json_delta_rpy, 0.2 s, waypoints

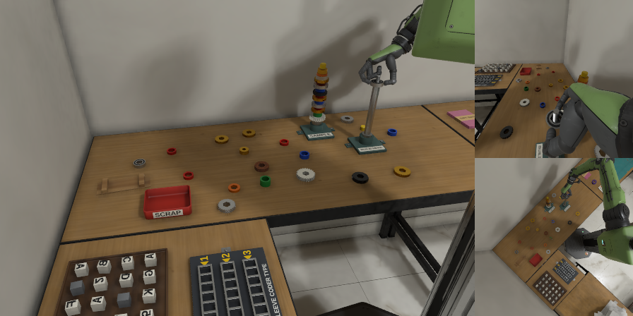R 235 -487 223, -13 50 -86, 97 25 0, 24, tips 17 20 107, 17 72 108, 6 45 62, -11 43 56. Base. Camera 94 696 704, 40 -72 -56, -88 -47 -2

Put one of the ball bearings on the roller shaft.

{"arm": {"position": {"x": 0.0, "y": 0.0, "z": -0.2}, "grip": 0.30, "thumb": {"thumb_x": -1.0, "thumb_y": -4.0, "thumb_z": 0.0}, "index": {"index_x": 0.0, "index_y": 4.0, "index_z": 0.0}, "middle": {"middle_x": 0.0, "middle_y": 0.0, "middle_z": -0.1}, "ring": {"ring_x": 0.0, "ring_y": 0.0, "ring_z": -0.1}}}
